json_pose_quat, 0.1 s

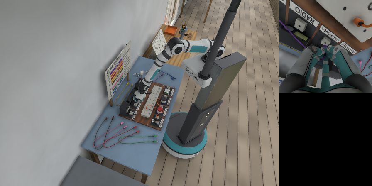R 246 578 900, 17 14 -97, -37 93 7, 1, tips 0 -8 144, 8 -3 144, 4 7 144, -5 8 145, -9 -3 145. Base. Camera -631 1116 2196, 55 -35 -76, -49 -87 4
{"arm": {"position": [0.246, 0.578, 0.900], "rotation": [0.099, -0.182, 0.977, 0.053], "gripper": 0.001, "thumb": [0.000, -0.008, 0.144], "index": [0.008, -0.003, 0.144], "middle": [0.004, 0.007, 0.144], "ring": [-0.005, 0.008, 0.145], "little": [-0.009, -0.003, 0.145]}, "base": [0.000, 0.000, 0.000]}

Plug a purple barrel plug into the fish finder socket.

{"arm": {"position": [0.246, 0.579, 0.901], "gripper": 0.018, "thumb": [0.000, 0.010, 0.131], "index": [-0.019, 0.006, 0.121], "middle": [-0.013, -0.017, 0.121], "ring": [0.012, -0.015, 0.122], "little": [0.019, 0.007, 0.121]}}
